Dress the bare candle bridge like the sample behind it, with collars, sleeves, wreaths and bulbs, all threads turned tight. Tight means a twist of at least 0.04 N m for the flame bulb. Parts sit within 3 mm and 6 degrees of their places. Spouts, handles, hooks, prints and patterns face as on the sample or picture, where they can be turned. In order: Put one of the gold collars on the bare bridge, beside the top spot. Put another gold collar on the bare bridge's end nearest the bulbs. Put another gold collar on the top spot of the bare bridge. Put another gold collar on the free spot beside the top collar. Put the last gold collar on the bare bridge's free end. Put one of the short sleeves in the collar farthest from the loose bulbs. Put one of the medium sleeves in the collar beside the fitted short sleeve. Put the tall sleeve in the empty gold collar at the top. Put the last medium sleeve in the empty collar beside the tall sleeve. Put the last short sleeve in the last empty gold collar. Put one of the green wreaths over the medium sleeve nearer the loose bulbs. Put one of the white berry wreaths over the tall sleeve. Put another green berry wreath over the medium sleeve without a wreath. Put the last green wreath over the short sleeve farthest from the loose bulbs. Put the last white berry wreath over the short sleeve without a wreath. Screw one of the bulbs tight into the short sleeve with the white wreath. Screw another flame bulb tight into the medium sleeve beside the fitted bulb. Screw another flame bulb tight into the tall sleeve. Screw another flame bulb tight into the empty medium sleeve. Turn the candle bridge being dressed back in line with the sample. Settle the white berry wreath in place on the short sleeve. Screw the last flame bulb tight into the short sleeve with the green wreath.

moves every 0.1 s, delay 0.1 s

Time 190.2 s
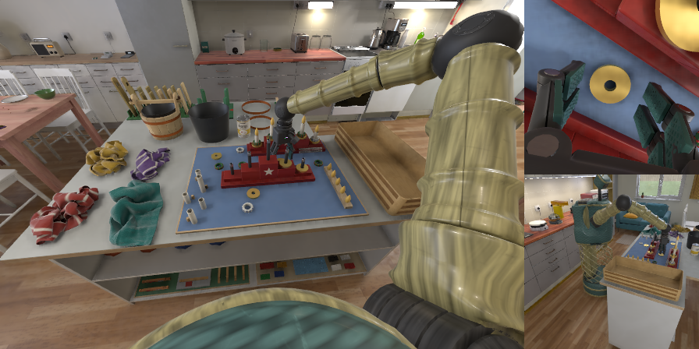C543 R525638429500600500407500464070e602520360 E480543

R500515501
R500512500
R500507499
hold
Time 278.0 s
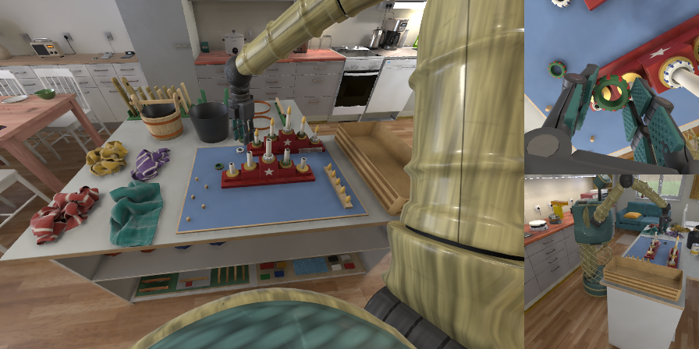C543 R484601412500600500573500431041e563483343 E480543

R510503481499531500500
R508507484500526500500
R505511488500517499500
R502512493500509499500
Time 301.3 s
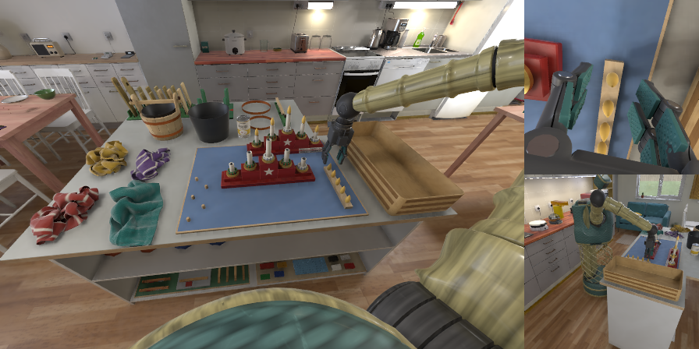C543 R578629413500600500600500496054e636511327 E480543

hold
R499506499
R500514500
R500520500e500509508
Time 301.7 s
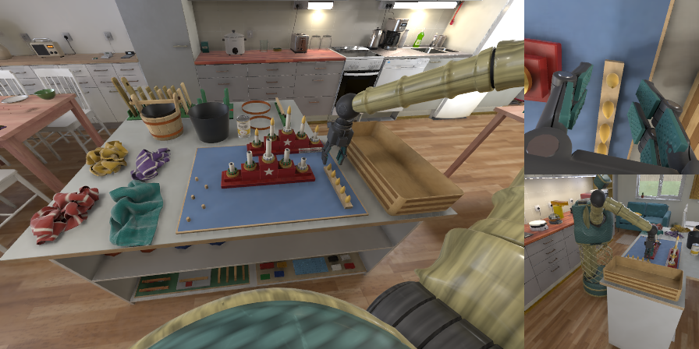C543 R578631413500600500600500496054e636512327 E480543

R500522500e501510508
R499518499
R499512500
R499506500
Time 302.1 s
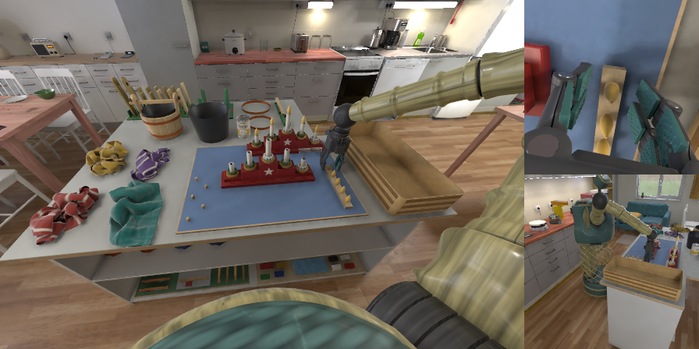C543 R578639413500600500600500496054e636515331 E480543

hold
hold
hold
R499493499
R500487499
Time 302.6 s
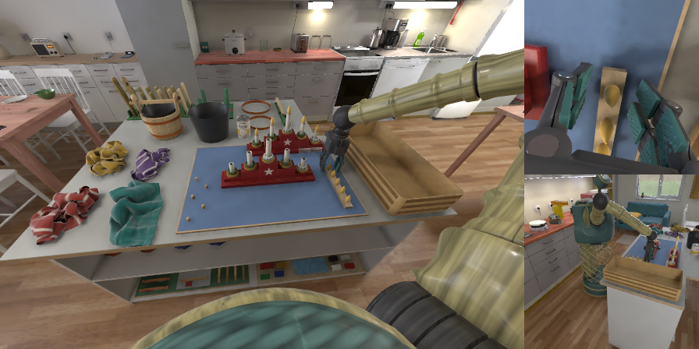C543 R578640413500600500600500496054e635515332 E480543

R500480499
R499476499
R499479500
R499485500e503497494
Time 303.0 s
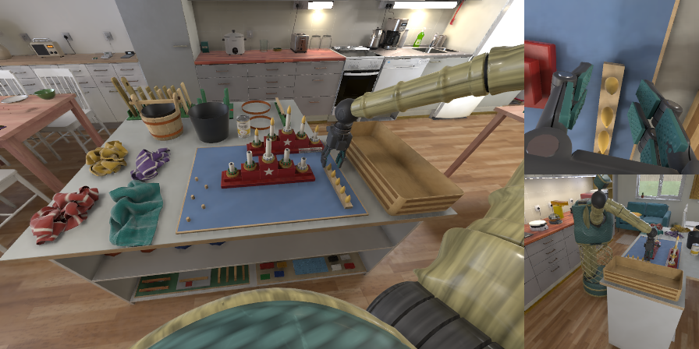C543 R578633413500600500600500495054e636513328 E480543

R500492500
R500497500
hold
hold
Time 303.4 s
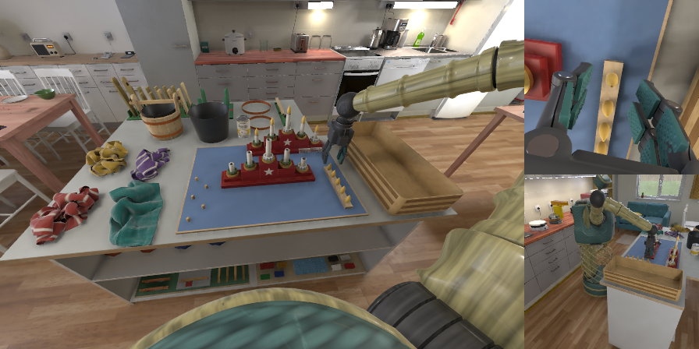C543 R578629413500600500600500495054e637512327 E480543

R499506500
R500514500
R500521500
R499522500
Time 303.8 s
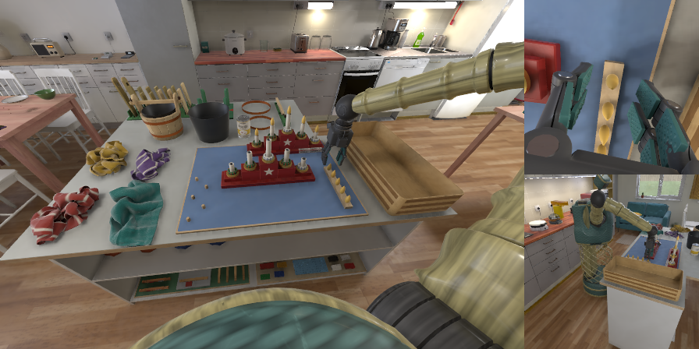C543 R578631413500600500600500496054e636513328 E480543

R499518499
R499512499
R500506499
hold
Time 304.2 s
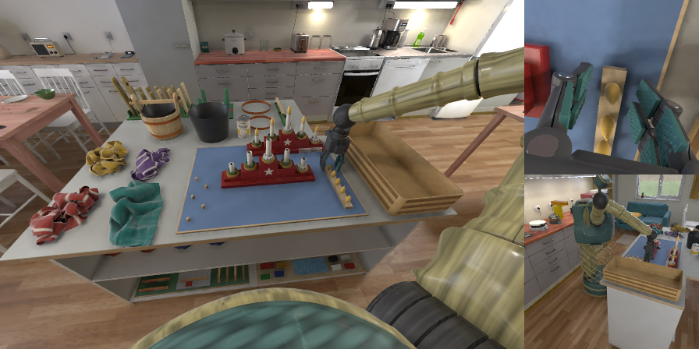C543 R578639413500600500600500496054e635515331 E480543

hold
hold
R499494500e503500497
R499487500e504498494
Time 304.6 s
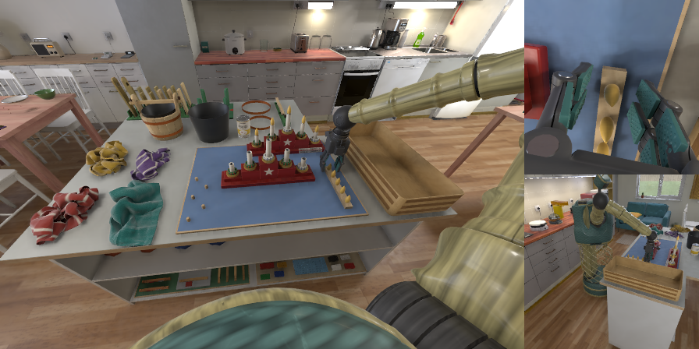C543 R578640413500600500600500496054e635515332 E480543

R500480499
R500476499
R499478499
R499485500
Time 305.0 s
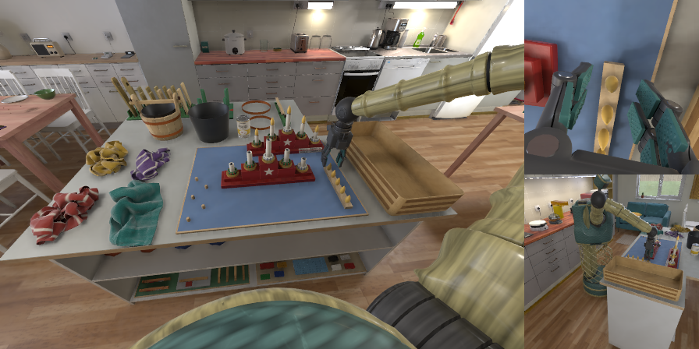C543 R578631413500600500600500495054e637513328 E480543

R499493500
hold
hold
R500506500
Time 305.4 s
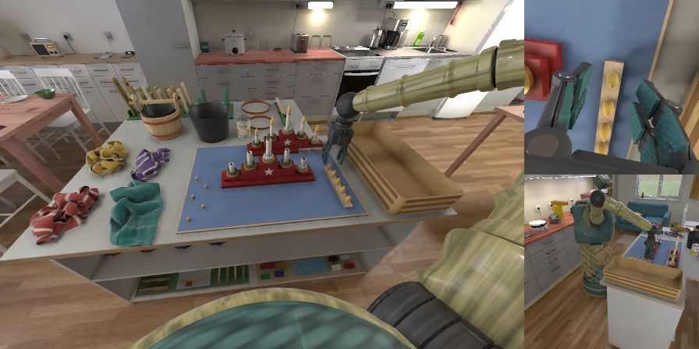C543 R578629413500600500600500496054e637511327 E480543

R500514500
R500520500
R500522500e500509508
R499518500e501509507
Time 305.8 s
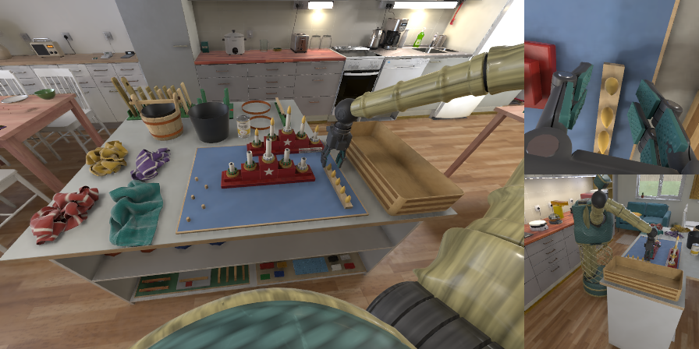C543 R578635413500600500600500496054e636513329 E480543

R499513499
hold
hold
hold
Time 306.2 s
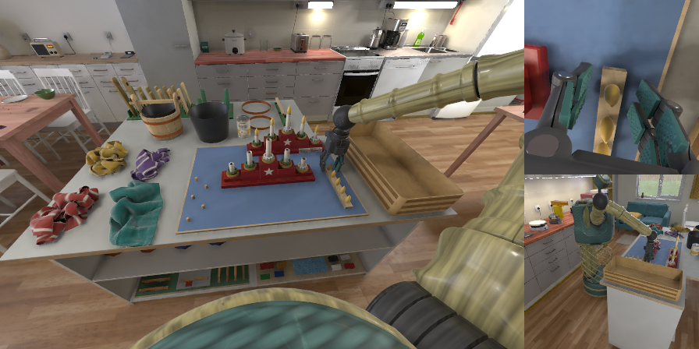C543 R578640413500600500600500496054e636516331 E480543

R500494500
R500488500
R499480499
R499476499
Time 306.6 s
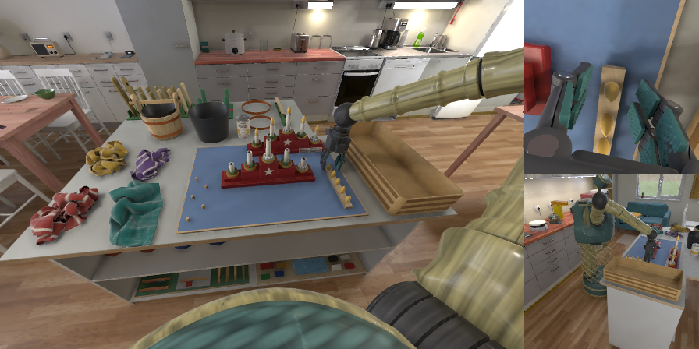C543 R578637413500600500600500495054e636515330 E480543

R499479500
R500485500
R500493500
R499497500
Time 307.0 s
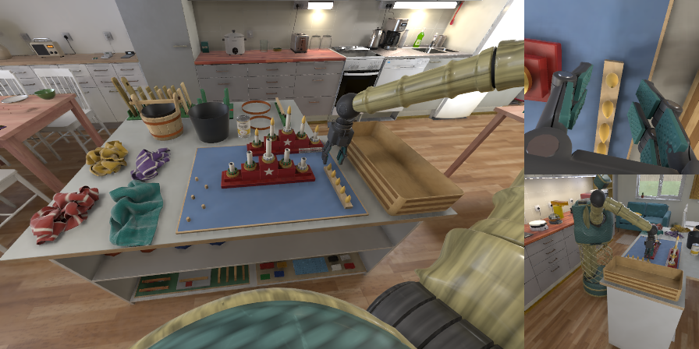C543 R578629413500600500600500496054e636511327 E480543

hold
hold
R500507499
R500514500e501507505
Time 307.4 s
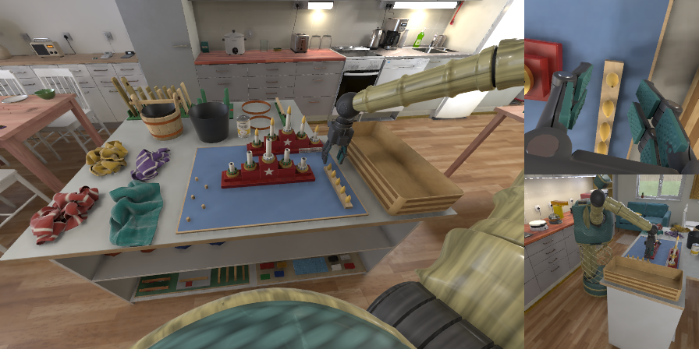C543 R578629413500600500600500496054e636511327 E480543

R500520500e500509508
R500522500e499508509
R499518500e499506507
R499513500501500500500e499505505
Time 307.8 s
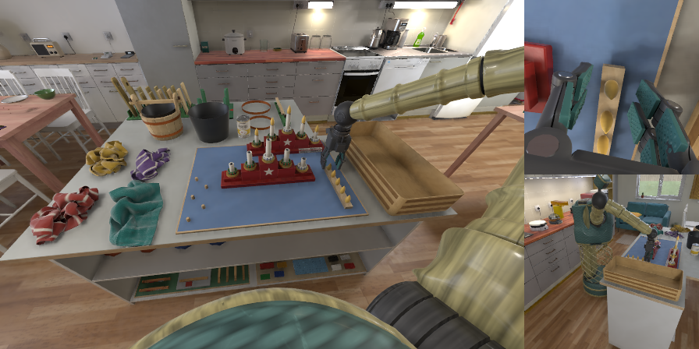C543 R578638413500600499600500496054e636514330 E480543

hold
R500501499
hold
hold
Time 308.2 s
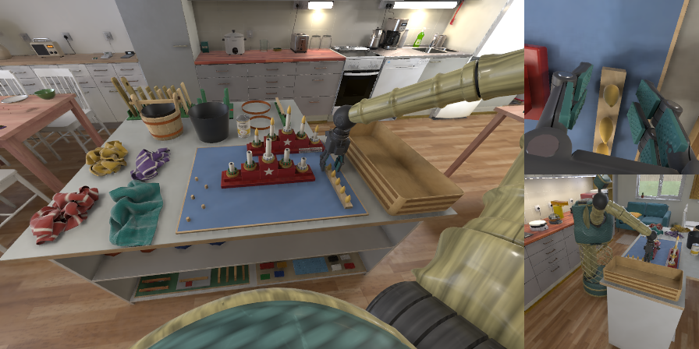C543 R578640413500600500600500496054e636515331 E480543

R499500499500500500460
R499500499500500500460
R499499500500500500460
R500499500500500500475
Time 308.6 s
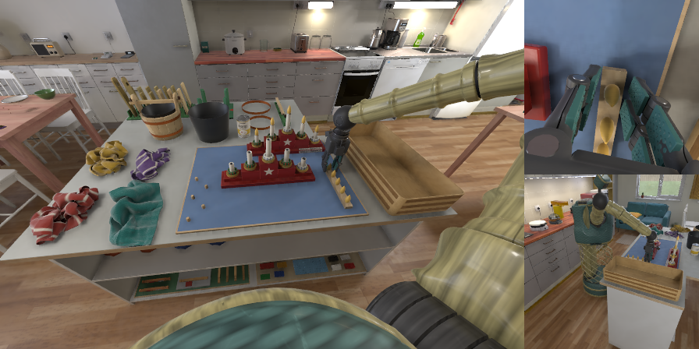C543 R578640413500600500600500496023e636515331 E480543

hold
hold
R499498500500500500496
R499492500
R499483499
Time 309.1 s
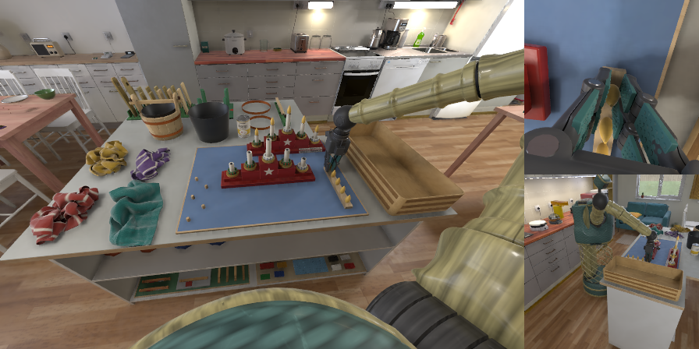C543 R578640413500600500600500496014e636515331 E480543

R496471498500498500500
R491462498500496499500e500487488
R481460496500493499500e497486491
R472462494500489500500
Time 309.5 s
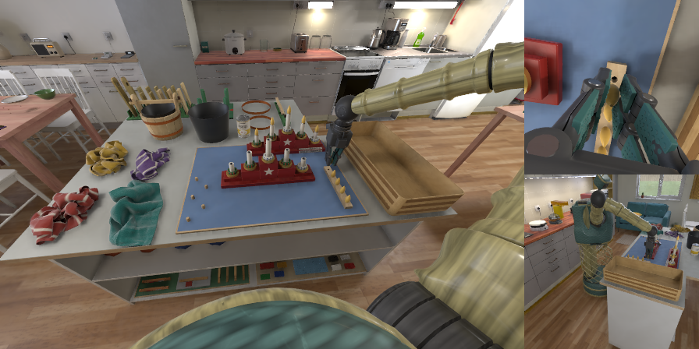C543 R576629413500600501600500498014e636511327 E480543

R466467494500486500500
R463472492499484500500
R460475492499483500500
R460478492500483500500
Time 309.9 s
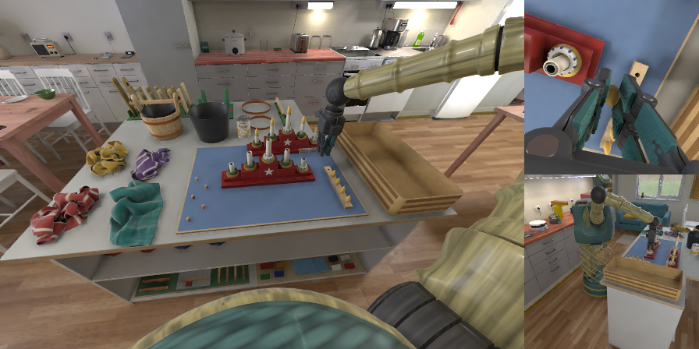C543 R563614410500600500598500518014e632505326 E480543

R462485493500485500500e486495509
R466492493500486501500e488499510
R478503495499490501500e491501510
R488509498500495501500e495502508
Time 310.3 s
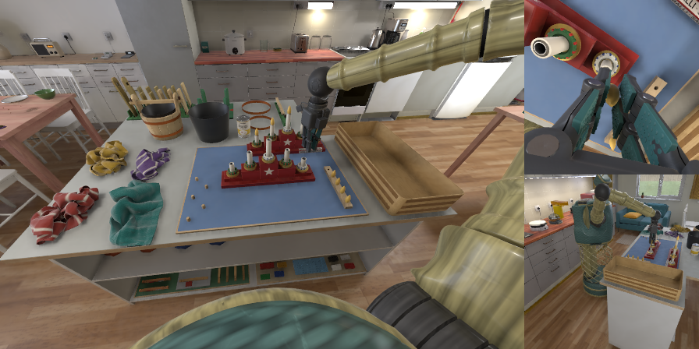C543 R547607407501600500592499540014e625502330 E480543

R496508499e499503504
Re500502501
R500499500500500500500
hold
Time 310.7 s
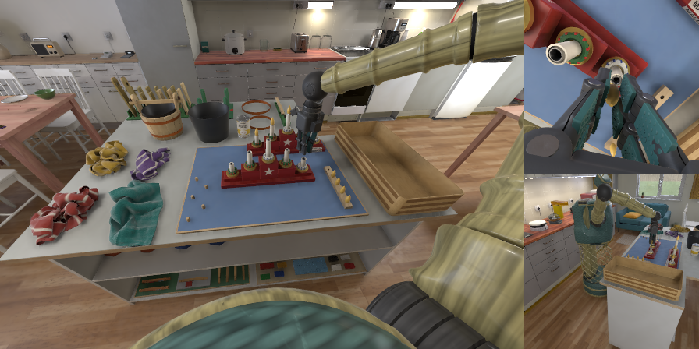C543 R544610407500600500590500544014e624502332 E480543

R499501500500499500500
R501505500500496500500
R503510501500492500500
R504513502500489500500
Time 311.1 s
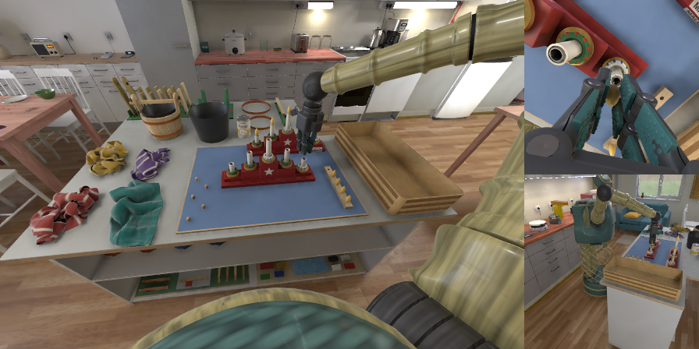C543 R544611407500600500588500547014e624503332 E480543

R503514501500489500500
R501511500500491500500
R500507500501494500500
R499506500500495500500
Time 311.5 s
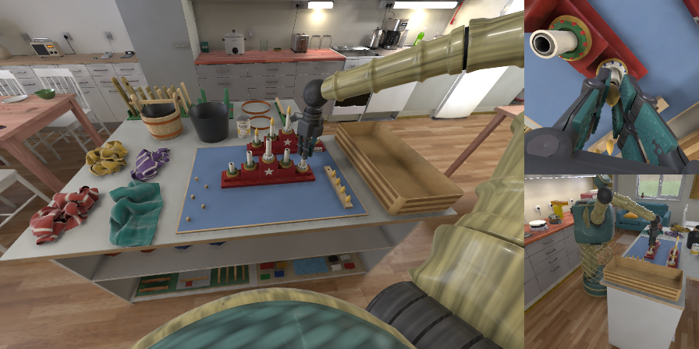C543 R545617407500600500580500559014e625507334 E480543

R500505499500496500500
R499504500500498500500
hold
hold
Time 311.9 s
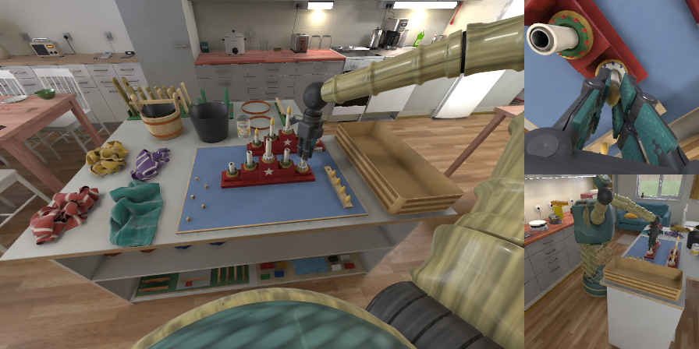C543 R545618408500600500577500564014e626508335 E480543

R499502499500514500500
R499501499500531500500e490488498
R499501499500545500500
R499501499500553500500
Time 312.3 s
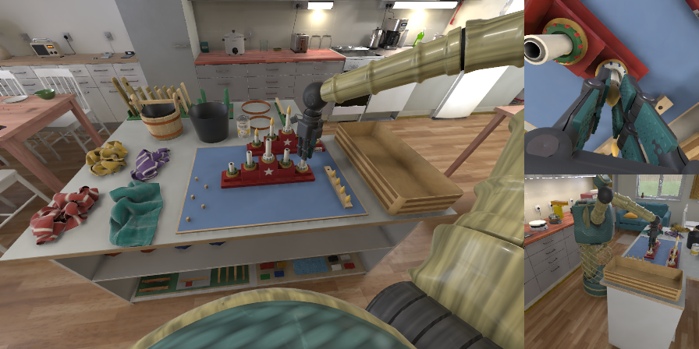C543 R545618408500600500589500546014e624506335 E480543

R499501499500558500500
R499501500500560500500e468471496
R499501499500561500500
R499501499500560500500
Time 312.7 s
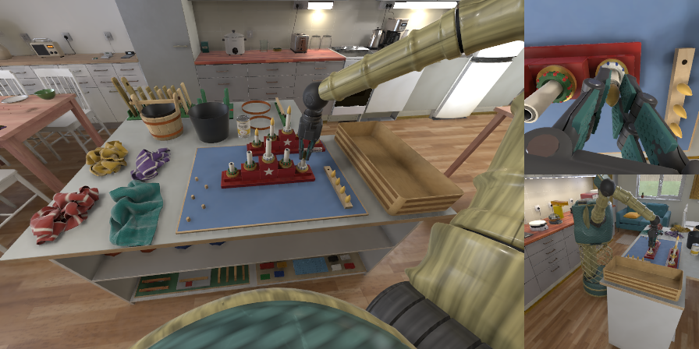C543 R546618408500600500594500467014e613494333 E480543

R499501499500560500500
R499501500500560500500
R499501500500560500500
R499501499500560500500
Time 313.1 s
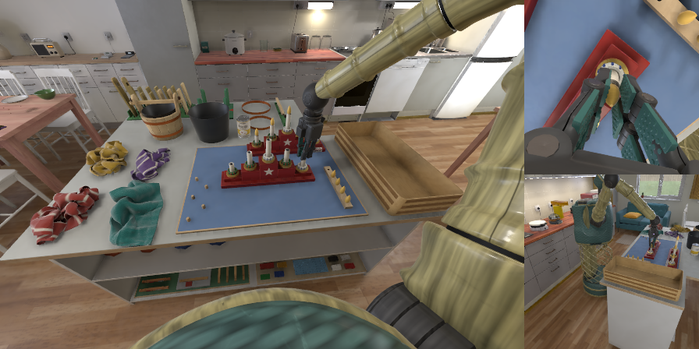C543 R545618408500600500533500406014e594482331 E480543

R499501499500560500500
R499501499500561500500
R499501499500560500500
R499501499500559500500
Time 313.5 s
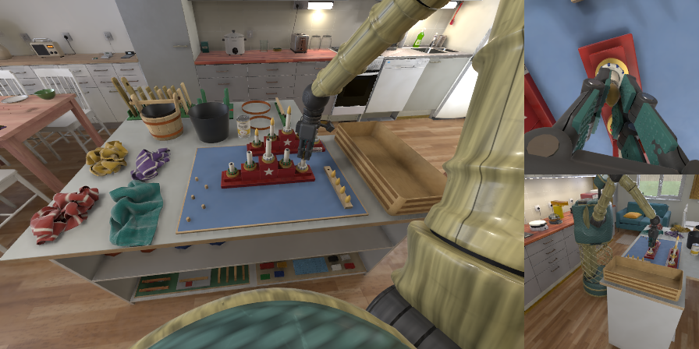C543 R545618408500600500447500415014e572474329 E480543

R499501499500560500500
R499501499500560500500
R499501499500559500500
R499501499500559500500
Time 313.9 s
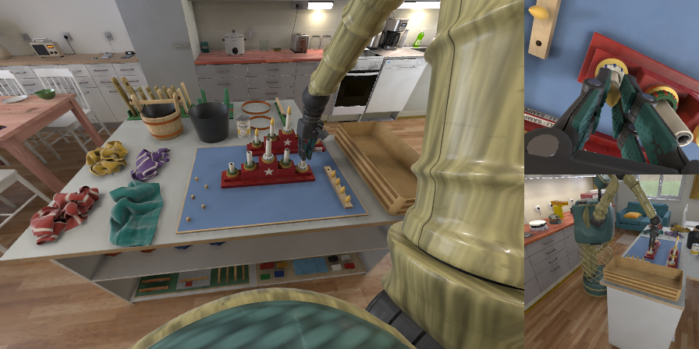C543 R546618408500600500401500488014e550471327 E480543

R499501500500560500500
R499501500500560500500
R499501500500560500500
R499501499500560500500
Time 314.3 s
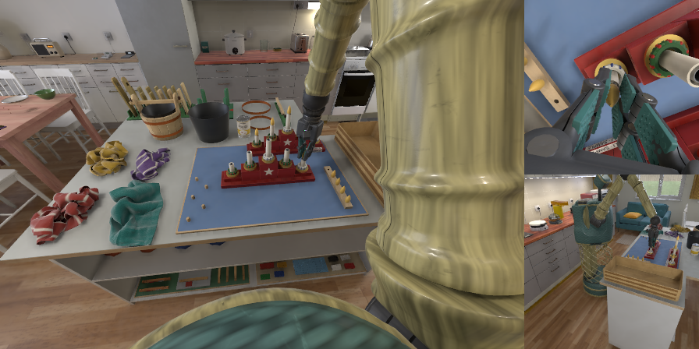C543 R545618408500600500427500569014e528473327 E480543

R500501499500560500500
R500501500500558500500
R499501500500550500500
R499500500500540500500e475513500
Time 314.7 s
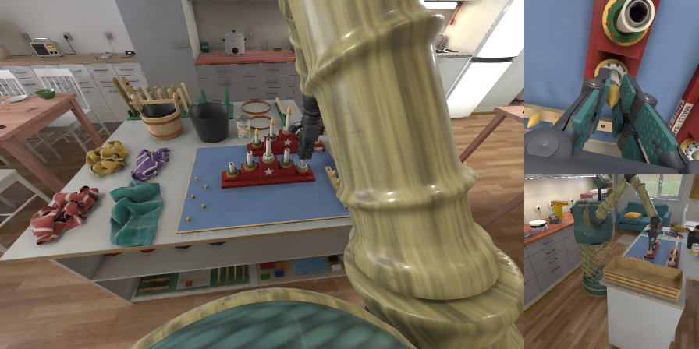C543 R546618408500600500507500600014e507480327 E480543

R499500500500524500500
hold
hold
R500500500500500500513
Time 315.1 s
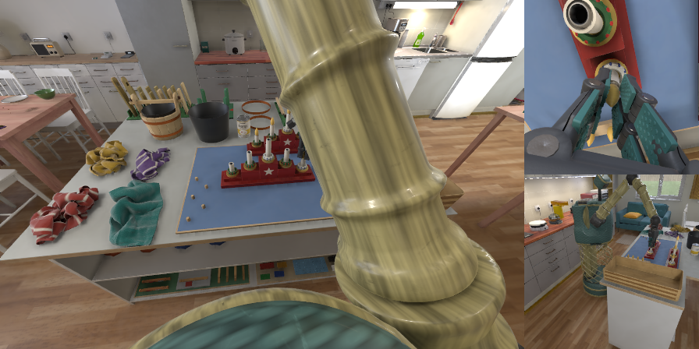C543 R545618408500600500544500590014e500483327 E480543

hold
hold
hold
R499500499500498500500
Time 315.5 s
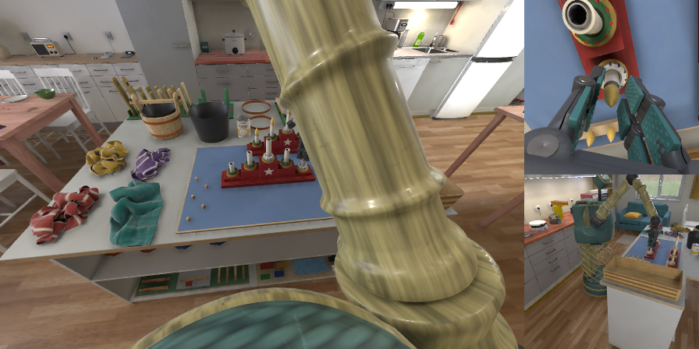C543 R545618408500600500544500590027e500483327 E480543

R499500499500487500500
R500500500500472500500
R501499500500456500500
R501499500500445500500
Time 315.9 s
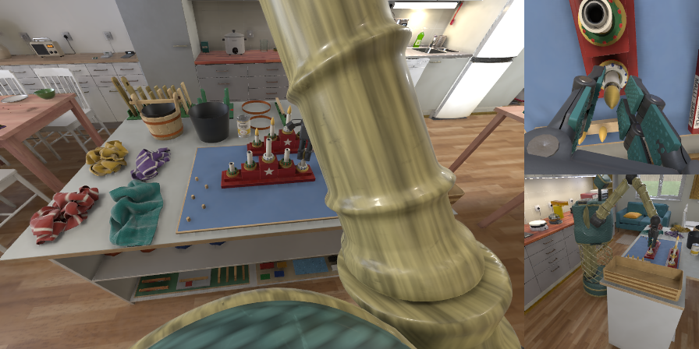C543 R545618408500600500525500597027e505481327 E480543

R500499499500442500500
R499500500500441500500
R500500500500441500500
R500500500500440500500
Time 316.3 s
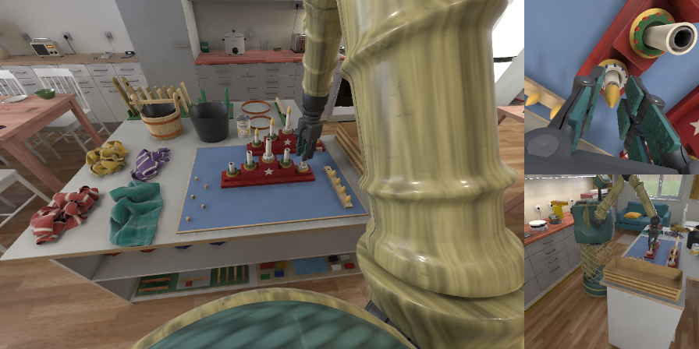C543 R545618408500600500445500583027e525474326 E480543

R500499499500440500500
R500499499500441500500
R500499500500441500500
R500500500500440500500
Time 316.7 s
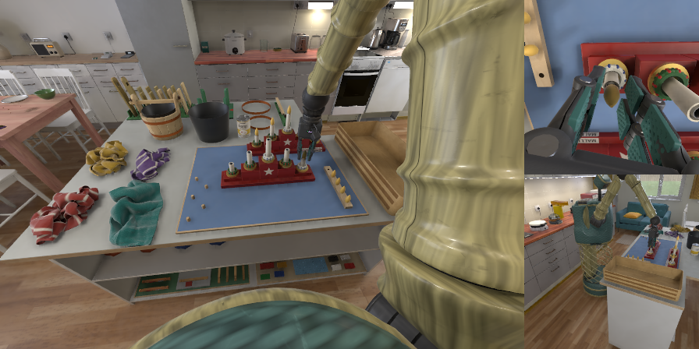C543 R545618408500600500400500509027e547471327 E480543

R500500500500440500500
R500500500500441500500
R500500500500440500500
R500499499500441500500
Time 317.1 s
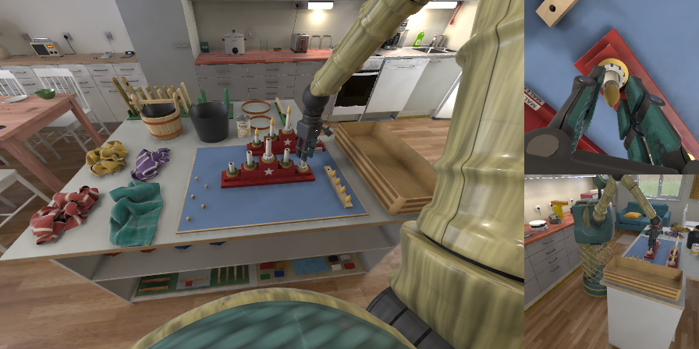C543 R545618408500600500431500428027e570473328 E480543

R499499499500440500500
R499500500500440499500
R500500500500440499500e550526507
R500500500500441500500
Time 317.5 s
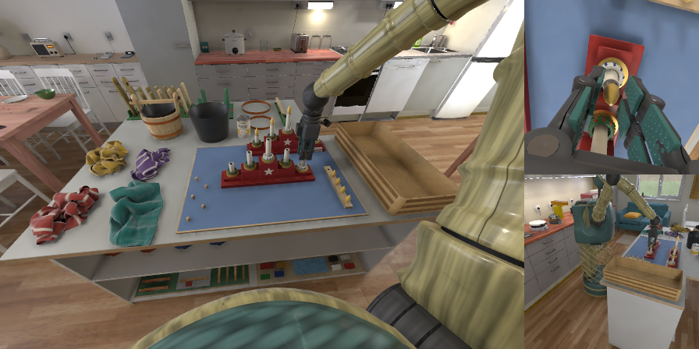C543 R545618408500600500513500401027e591480330 E480543

R500500499500441500500
R500500499500441500500
R499500500500441500500
R499500500500443500500
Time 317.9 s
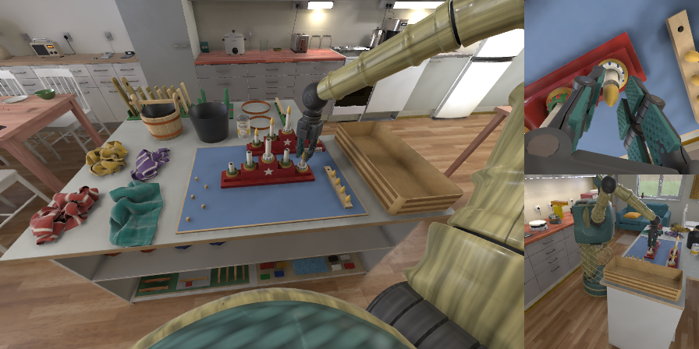C543 R545618407500600500585500448027e611493332 E480543

R500500500500444500500
R499500499500443500500e527529505
R499500499500449500500
R500500500500458500500
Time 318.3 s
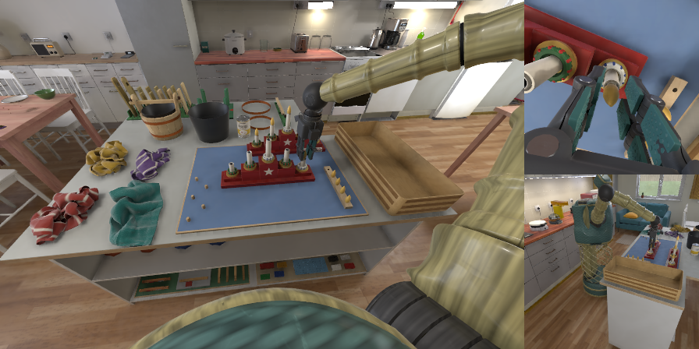C543 R545618408500600500595500530027e623505335 E480543

R499500500500473500500
R499499499500489500500
R499499499
hold
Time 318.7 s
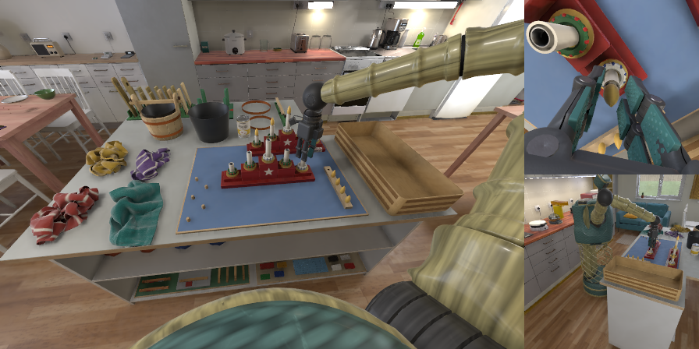C543 R545619407500600500575500566027e627510335 E480543

R499500500500500500484
hold
hold
hold
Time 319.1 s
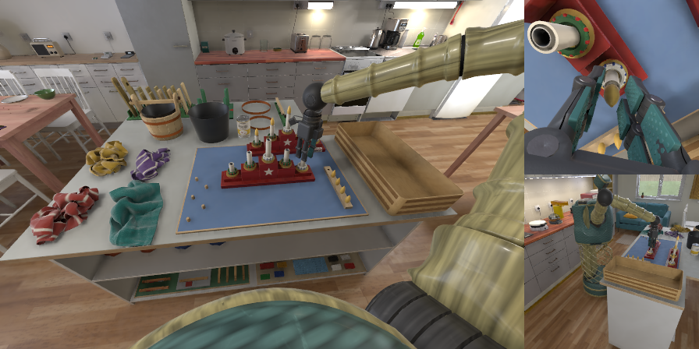C543 R545619408500600500575500566027e627510335 E480543

hold
hold
hold
hold
R500499499500501500495
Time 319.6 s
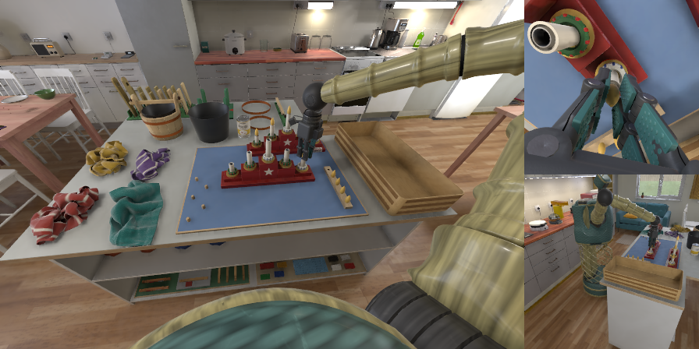C543 R545619408500600500575500566014e627510335 E480543

R500499499500510500500e498498499
R500499499500524500500
R500499499500539499500
R499499499500550499500e480477497
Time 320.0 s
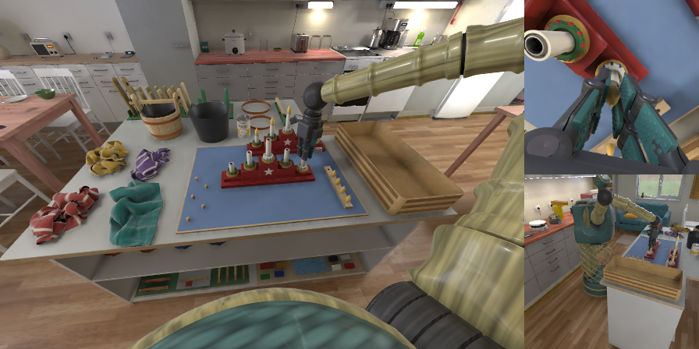C543 R545618407499600500585501552014e626508335 E480543

R499499499500556500500
R500499499500557500500
R500499499500557500500
R499499499500558500500
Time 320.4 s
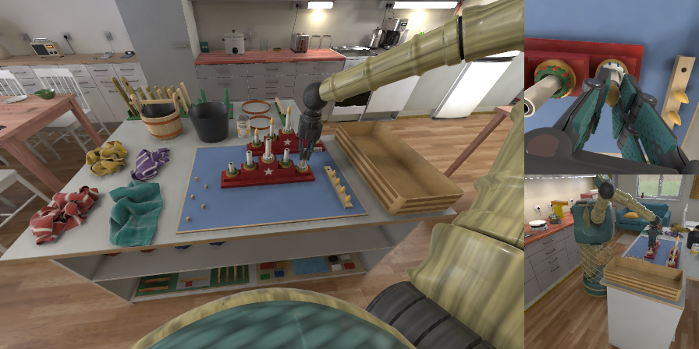C543 R545618408500600500597500477014e616498333 E480543

R499499499500558500500e464472496
R499499500500558500500
R499499500500558500500
R499499500500557500500
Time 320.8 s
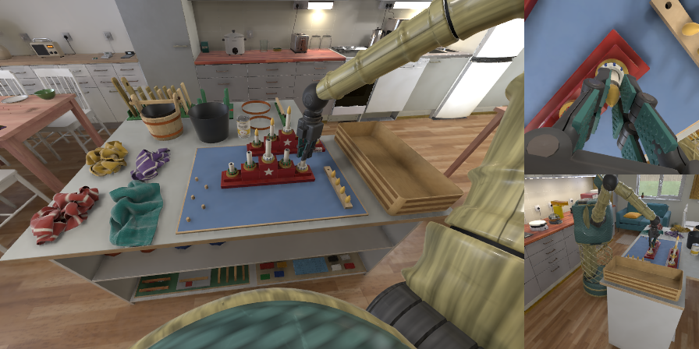C543 R545619408500600500546500411014e601486332 E480543

R499499500500557500500
R499499500500557500500
R500499500500558500500
R499499500500557500500
